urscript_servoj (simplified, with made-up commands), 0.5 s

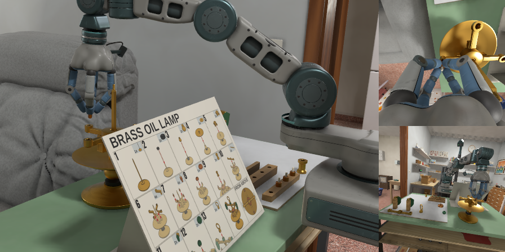R joints -2 -25 49 42 15 85 -118, 704 218 218, 7 1 -100, -64 77 -4, 10, tips 0 -14 157, 14 0 157, 0 15 157, -15 0 157. Torso joints 589. Base. Camera -136 1074 498, 52 -81 -26, -84 -55 4
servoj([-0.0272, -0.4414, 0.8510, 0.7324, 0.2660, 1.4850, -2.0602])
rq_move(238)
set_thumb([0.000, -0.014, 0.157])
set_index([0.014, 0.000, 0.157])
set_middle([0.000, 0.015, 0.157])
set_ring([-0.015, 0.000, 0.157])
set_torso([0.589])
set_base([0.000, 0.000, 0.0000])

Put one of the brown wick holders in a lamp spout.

servoj([-0.0262, -0.4512, 0.8498, 0.7373, 0.2657, 1.4798, -2.0514])
rq_move(255)
set_thumb([0.000, -0.007, 0.153])
set_index([0.002, 0.000, 0.150])
set_middle([0.000, 0.003, 0.151])
set_ring([-0.002, 0.000, 0.150])
set_base([0.000, 0.000, -0.0002])
